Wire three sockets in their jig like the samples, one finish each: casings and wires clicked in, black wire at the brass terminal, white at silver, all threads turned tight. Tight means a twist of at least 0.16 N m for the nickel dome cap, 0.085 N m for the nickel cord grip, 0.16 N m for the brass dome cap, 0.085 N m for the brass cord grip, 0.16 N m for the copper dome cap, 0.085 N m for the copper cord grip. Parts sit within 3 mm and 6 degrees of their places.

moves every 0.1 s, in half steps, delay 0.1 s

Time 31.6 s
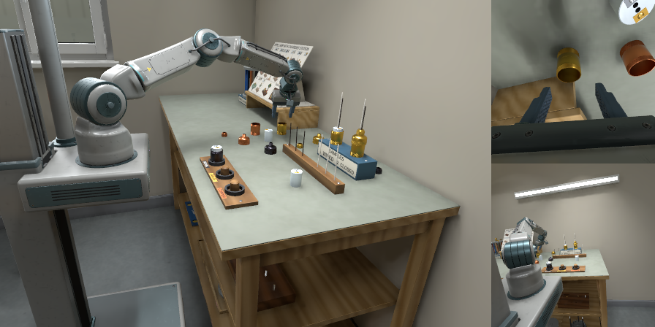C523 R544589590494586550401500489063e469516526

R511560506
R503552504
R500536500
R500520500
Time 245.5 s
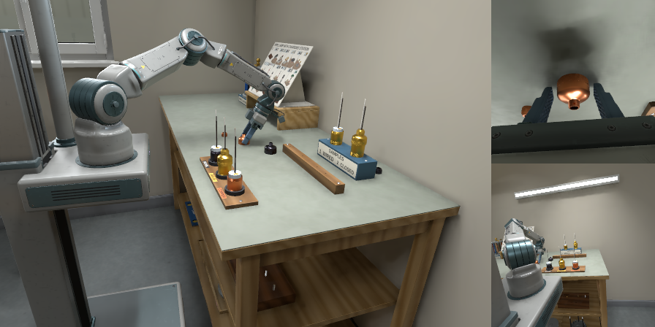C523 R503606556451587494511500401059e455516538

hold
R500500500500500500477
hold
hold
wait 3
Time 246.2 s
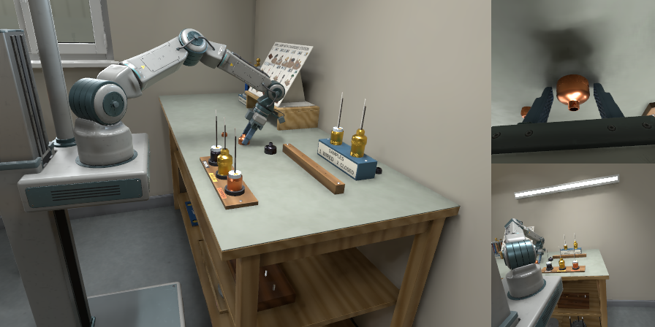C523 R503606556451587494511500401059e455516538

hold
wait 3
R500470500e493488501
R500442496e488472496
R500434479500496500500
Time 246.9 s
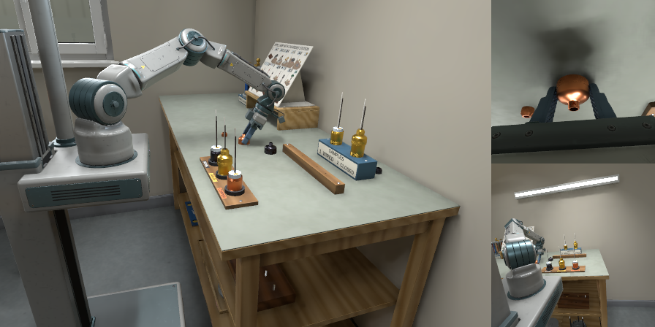C523 R503605556450587494511500401046e455516538

R500450462500490500500
R501466455500488500500
R501474451499488502500
R503472431499484502500
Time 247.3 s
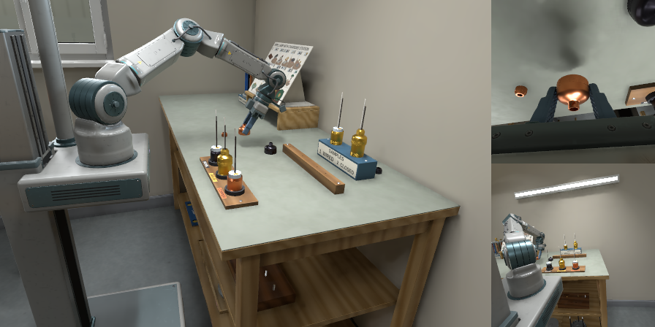C523 R503595551451587492515500401046e452508536

R505462410500478500500e490458481
R505454389500474500500e487452477
R504452382500472500500e487450473
R506450378498470499500e490448468
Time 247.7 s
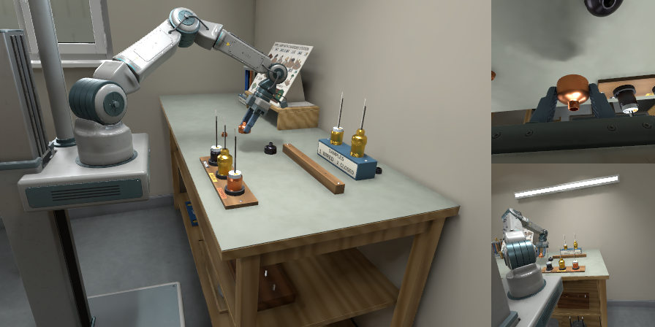C523 R503587533452587485530500405046e451500532

R506450378498470499500e489448465
R504448378498470499500e490448463
R507450377500470500500e490450459
R507450377500470500500e491452457
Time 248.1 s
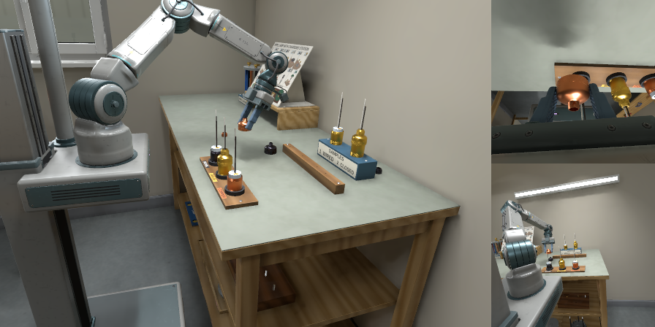C523 R503577508457587476549500413046e448489525

R507450377498472499500
R506448378498472499500
R506448378497470501500
R506450378497470501500e488460450
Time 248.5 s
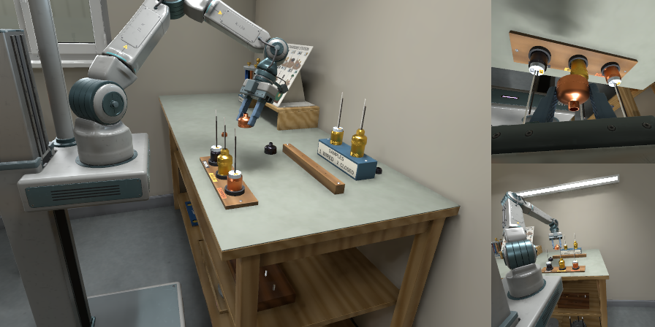C523 R503566483463587468565500424046e446479515

R506452383498472499500e489464453
R505462401500476500500e490470459
R505472423500482500500
R505486457498490499500
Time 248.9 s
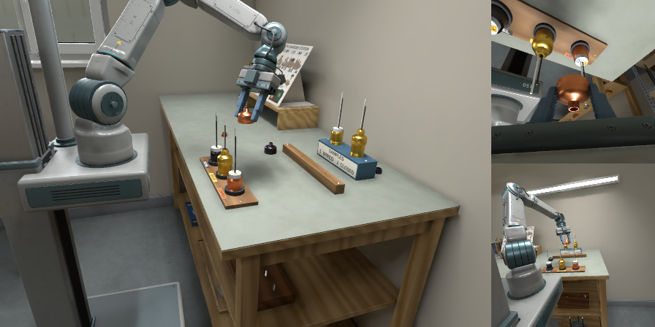C523 R503558462469587461577500437046e444471505

R501494485498496499500
hold
hold
hold
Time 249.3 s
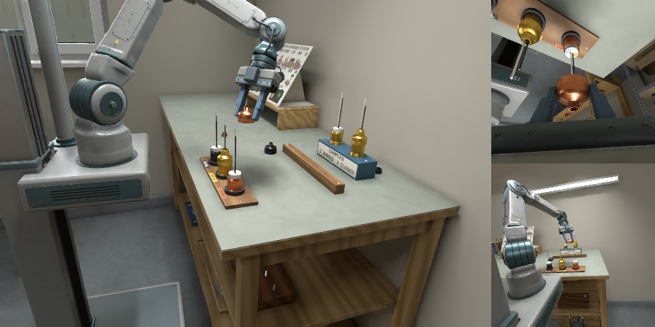C523 R504555455471586459581500442046e443469503

hold
hold
R499502502
hold
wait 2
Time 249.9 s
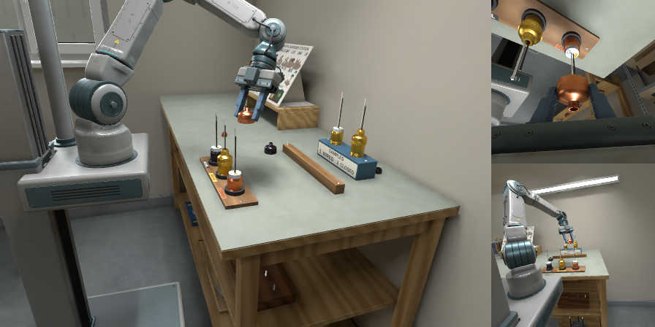C523 R504556455471587459581500442046e443470503

R485500476
R470502454
R464502444
R471504453
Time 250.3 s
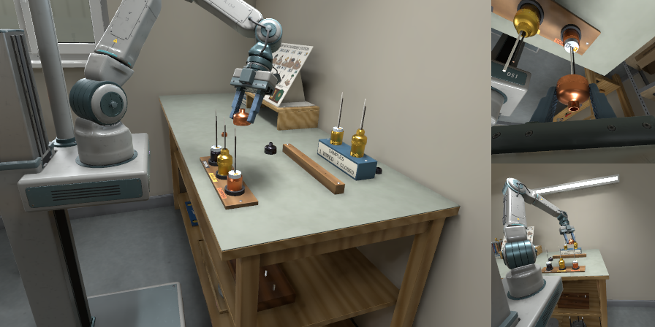C523 R500556449471587459581500442046e442468501

R483508473
R492514489
R501526498
R502536501e520516518
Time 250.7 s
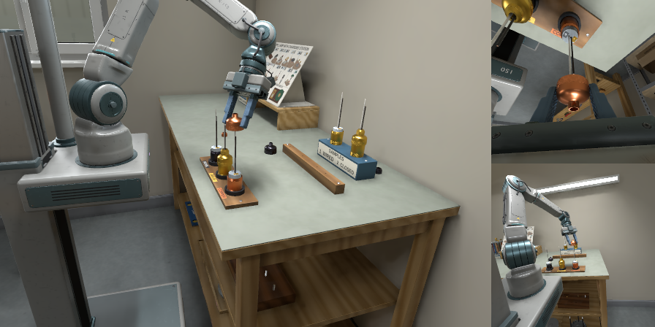C523 R496558444471587459581500442046e440466498

R500540500e522518518
R500540500
R500540500
R500542500
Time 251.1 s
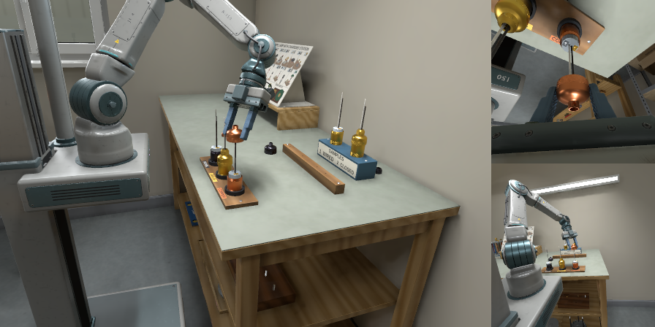C523 R496566444471586459581500442046e445469501

R500546500
R500552500
R500564500
R500572500e539536516
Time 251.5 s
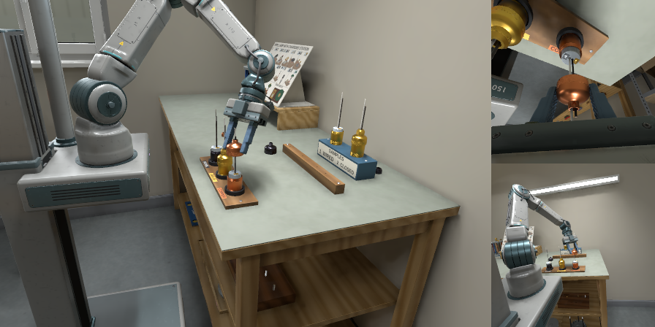C523 R496575444471586459581500442046e450473503

R500566500e537536515
R500552500e528528511
R500536500e520518506
R500526500e514514503
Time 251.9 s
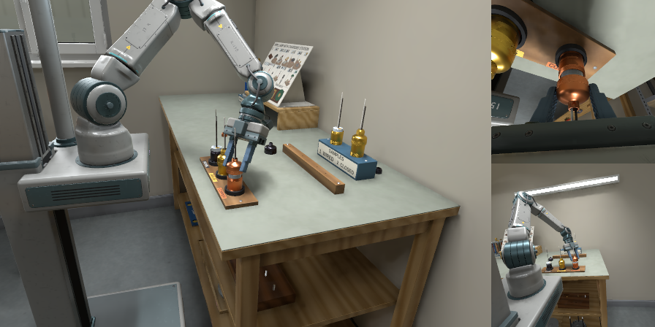C523 R496589444471586459581500442046e457480505

R499518502e510510503
R500514500e508508502
Re504504500
hold
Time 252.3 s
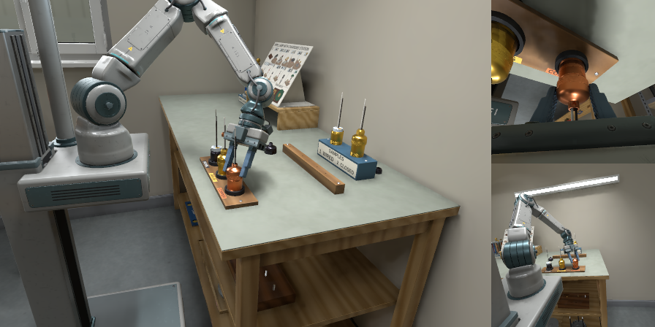C523 R496592444471586459581500442046e459482506

hold
R500500500
R500496500
hold
hold
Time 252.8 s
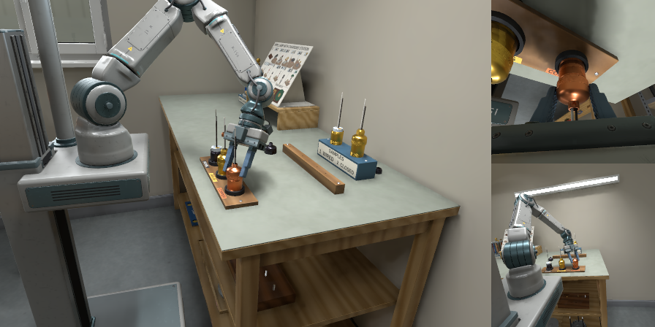C523 R496592444471586459581500442046e459482506

R500500500
R500506500
hold
hold
R500502500
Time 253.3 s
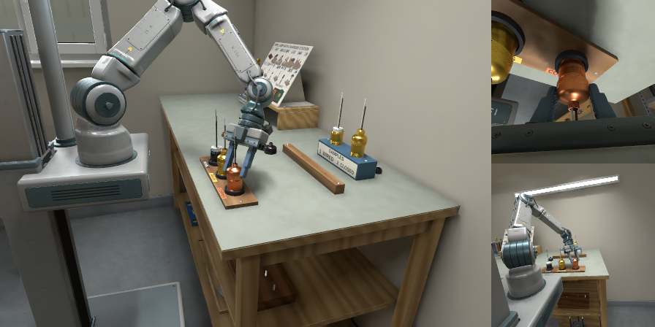C523 R496592444471586459581500442046e459482506

R499498502
R499496502
R499498502
R499504502502500501500
R499510502
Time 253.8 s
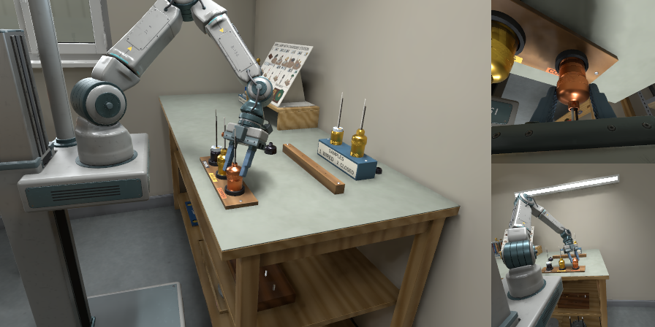C523 R496591445471586459581499442046e459482506

R499508502
hold
hold
R499502502
R499498502
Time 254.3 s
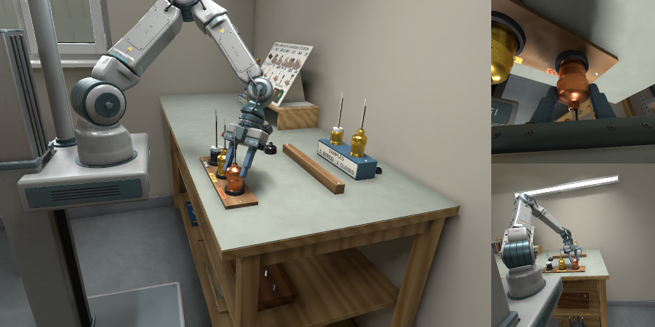C523 R496592445471586459581500442046e459482506

R501496503
hold
hold
hold
R501506503
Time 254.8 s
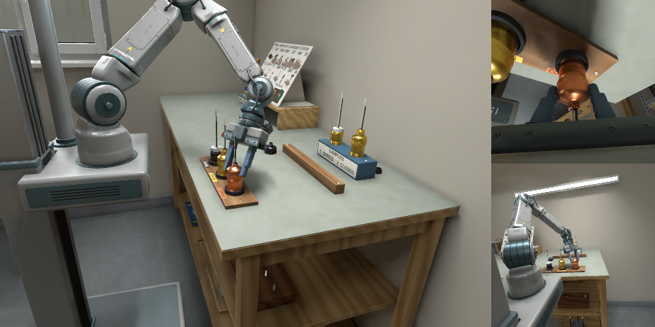C523 R496591445471586459581500442046e459481505

R501510503
hold
R501508503
hold
hold
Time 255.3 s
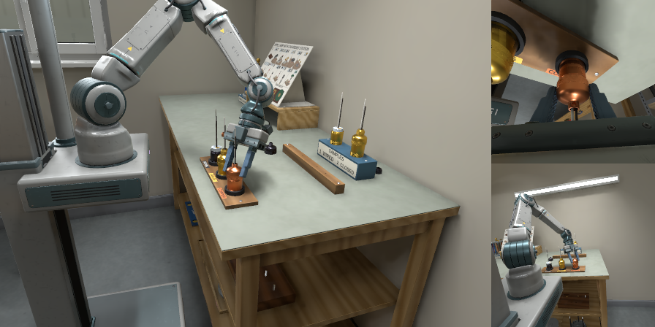C523 R496592445471586459581500442046e459482506

R501502503
R501496503
hold
hold
R503504504
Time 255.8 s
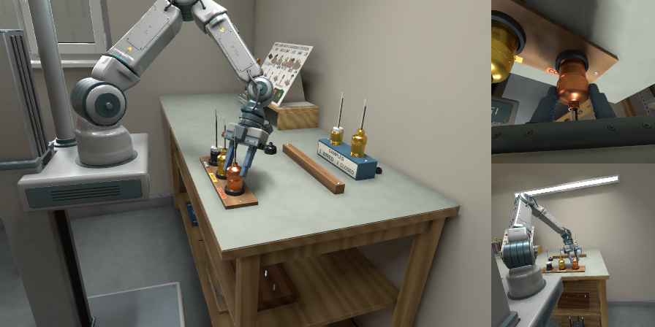C523 R496591445471586459581500442046e459481505

R503508504
R501508503
hold
hold
R500508504500526500500e519518503
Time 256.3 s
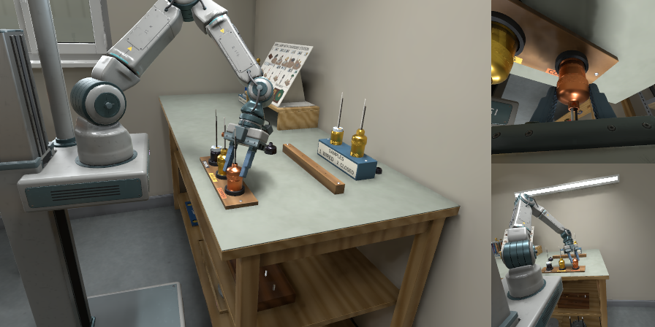C523 R496592445471586459581500442046e459482505

R500510504500556500500e538530497
R499512506502588501500e557540483
R499514506501610498500e567544468
R500514509500622500500e567542456
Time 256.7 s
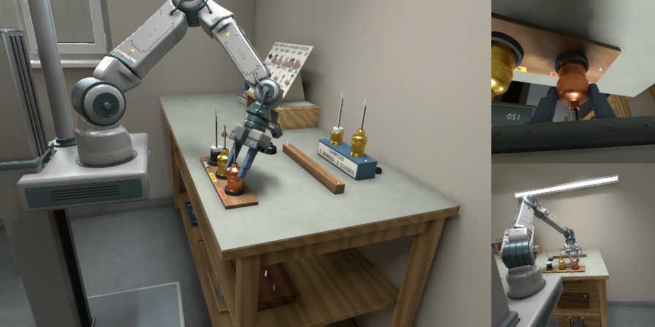C523 R496592445462586467565500424046e465486504

R501514507500624500500e557534449
R501514507501624498500e546524448
R502514508501624498500e535516451
R503514506500624500500
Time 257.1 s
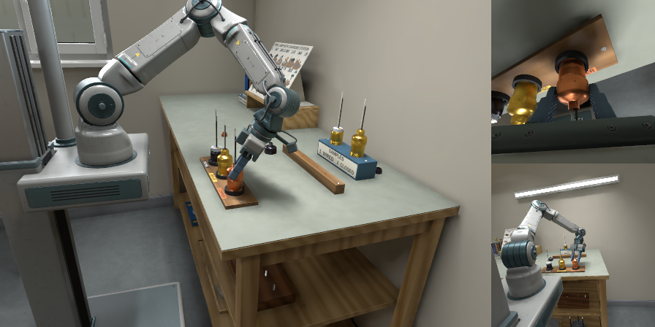C523 R496592446450586506487500401046e476492494

R503512506500622500500
R505512507500622500500e503490470
R506512506500620500500e496488482
R504512505499602502500e492488494
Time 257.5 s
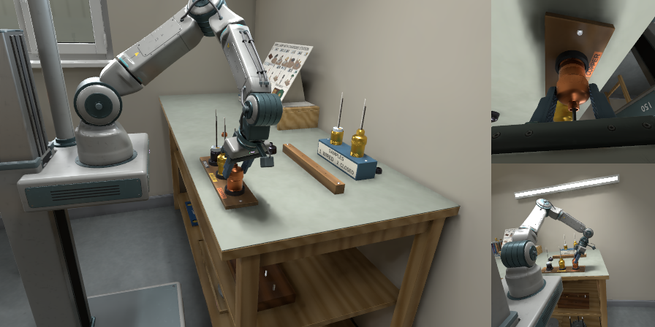C523 R497592447477587544411500454046e478491486

R505512503501578503500e493490501
R503512504499544502500
R501512503499518502500
hold
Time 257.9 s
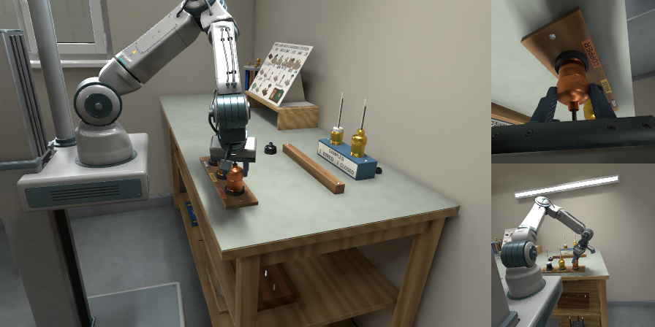C523 R497592447503586550400500506046e476488485

hold
R499510502500462500510
R497510501498422499507
R498504499498392499500e516524513
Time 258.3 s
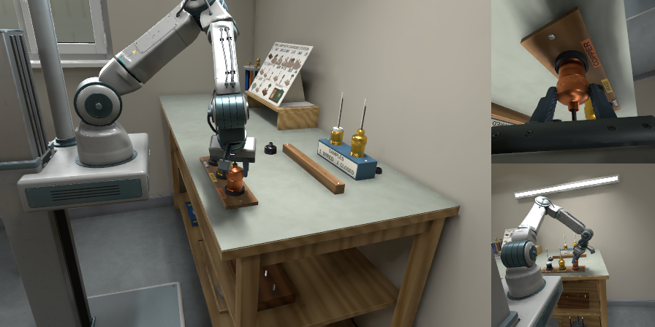C523 R497593447501586550400500501056e477488484

R496496498498382499500
R496496500500376500500e500516534
R497498496500374500500
R497500496500374500500e480502550
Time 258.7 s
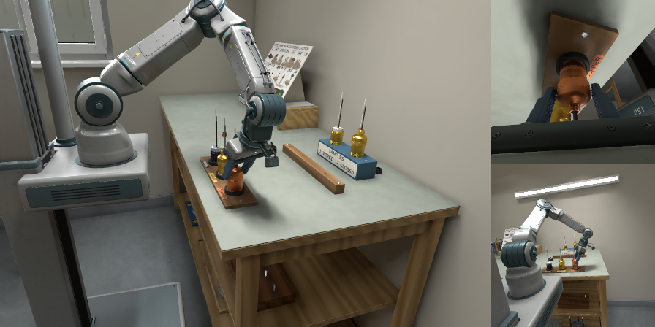C523 R497593447469587539422500437053e478492488

R497500496500374500500
R498502495498374499500e457482559
R500500496499376497500
R502500496501386498500e441468548
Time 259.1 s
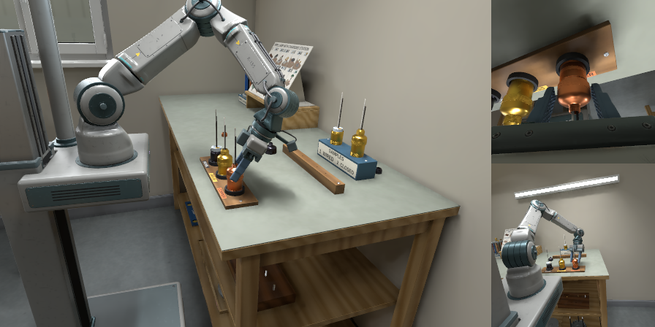C523 R496593446450586500500500400053e473491498

R501502498500408500483
R501506498499474502500
R499508502500544500500
R497508505500598500500
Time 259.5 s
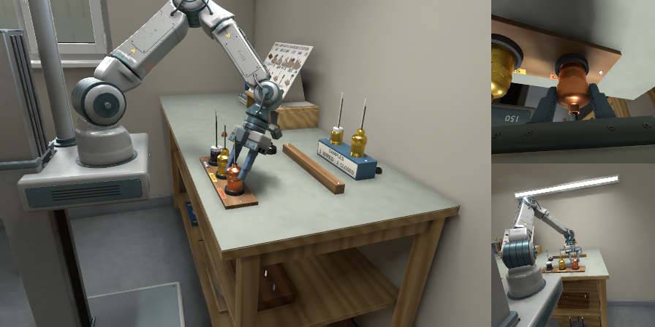C523 R496593445463587467566500425046e465486505

R497510505499620502500e563540459
R497510505499630502500e558538451
R499510506499630502500e546526448
R499510506502630501500e535514446
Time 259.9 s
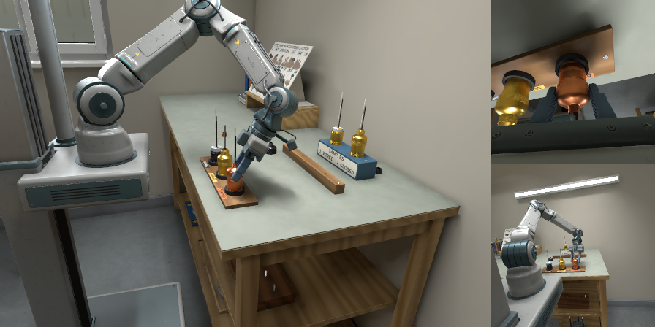C523 R496593446450587502496500400046e475492496

R501510507501630503500e525506454
R502510508501630503500e512498461
R503510506502630501500e503490470
R503510506501622503500e494484481
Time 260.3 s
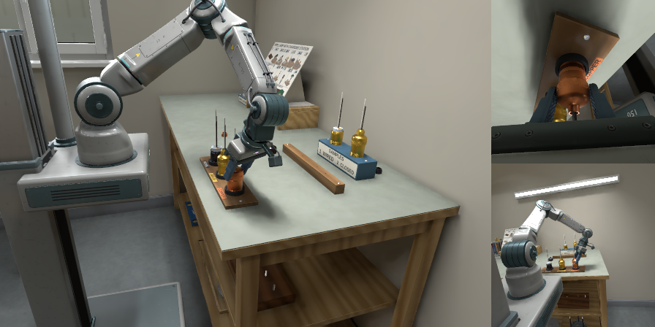C523 R497593446466587536427500432046e479492487

R504510505502602501500e491484491
R503506504502532501500e499498497
R498502504502456501510
R496498503502402501507e513520509
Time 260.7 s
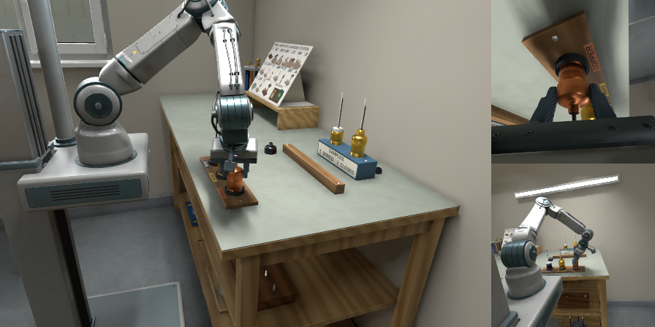C523 R497593446501587549400501500046e477489485

R496498503500382500500
R498496499500376500500e501516532
R497498496500374500500
R498500495500374500500e481502549
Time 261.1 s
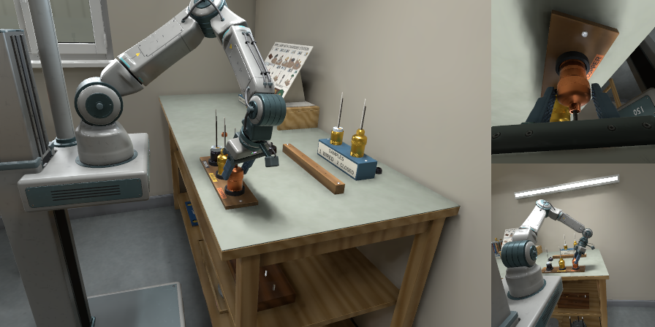C523 R496593447465587535430500429053e478492488

R500500496501374498500
R500500496500376500500e456484556
R500500496500376500500
R502500496500386500500
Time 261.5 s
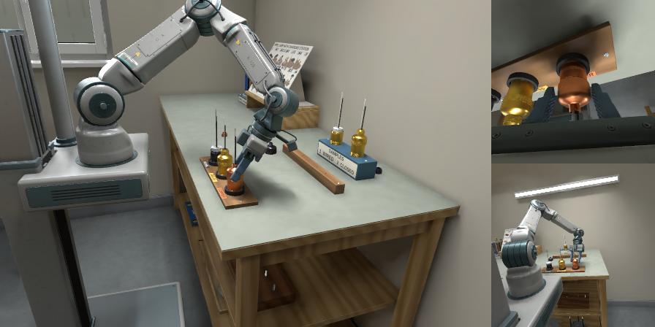C523 R496593446450587495511500401053e473491498

R501502498500408500483e448470533
R499506497500474500500
R496508503500544500500
R496510503500598500500e556538471
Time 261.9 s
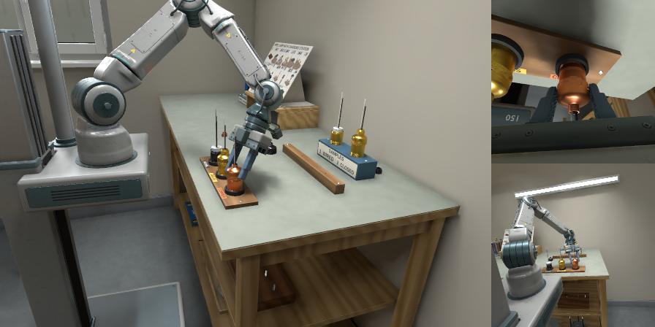C523 R497593445462587468564500424046e465486505

R495512504500620500500e563542459
R497512505499630502500e559536450
R497512505499632502500e547524446
R499512506499632502500e535514448
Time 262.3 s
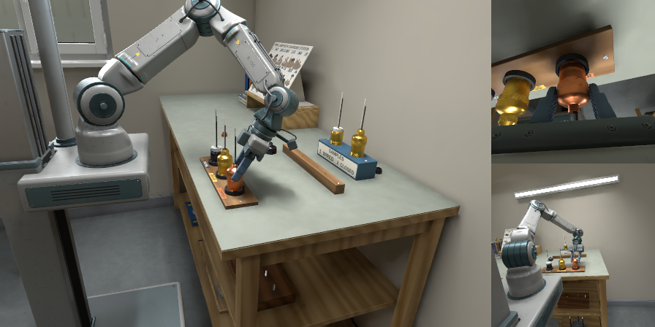C523 R496593445450587497507500400046e475492496

R499512506499630502500e523504453
R501512507501630503500e512498461
R502512508501628503500e503492472
R503512506501622503500e494486486
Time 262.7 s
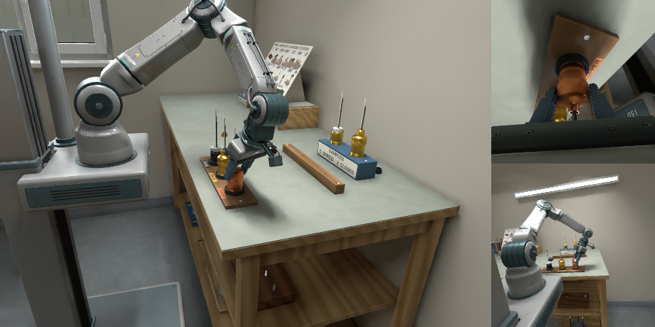C523 R497593446471587540420501440046e479492486

R503510506501602503500e491486495
R502506505501532503500e497498501
R499502506501456503510
R497500505502402501507e513520509
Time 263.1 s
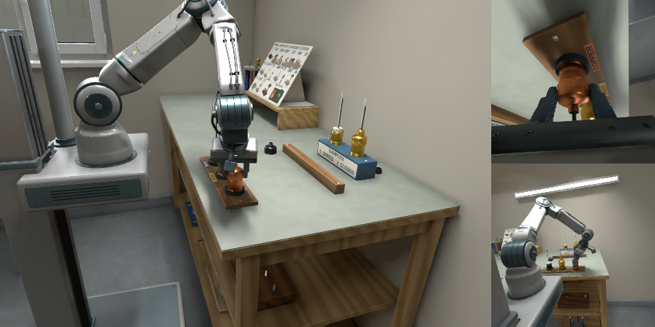C523 R497593446499587549400501497046e477489484

R495498504500382500500
R496498498500376500500e503516533
R498498495500376500500
R498500495500376500500e483504550
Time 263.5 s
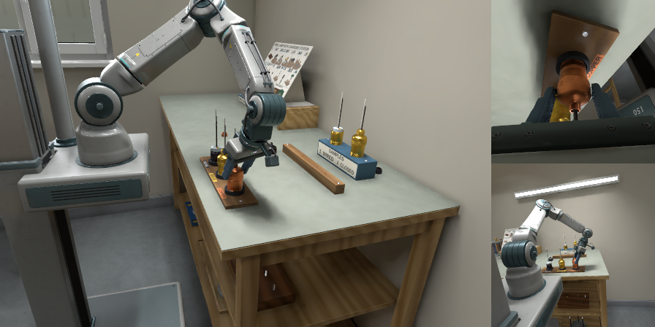C523 R496593447465587535430500429053e478492488

R500500496500374500500
R500500496498374499500
R500500496500376500500e446472555
R500500496500386500500
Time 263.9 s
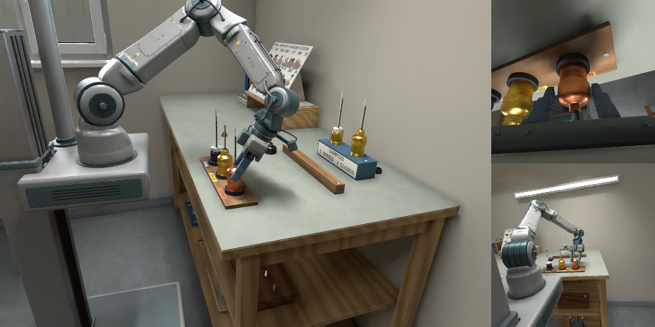C523 R496593446450587495511500401053e473490498

R501502498500402500500
R503502499500440500500
R501500498500476500500
hold
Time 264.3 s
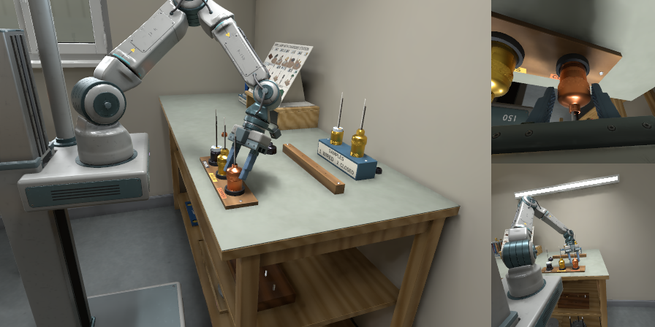C523 R496593445463587466568500427053e463484505

hold
hold
hold
R497504501500536500483e520518497
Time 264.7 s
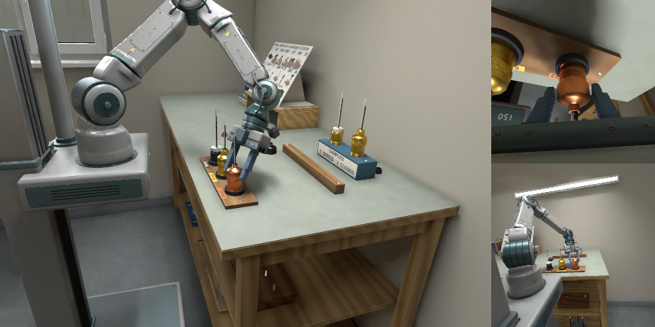C523 R497593445465587464571500430053e463484505

R496508503498572499500
R497510501500604500500
R495510504500618500500e560536455
R497512505500626500500e556534451
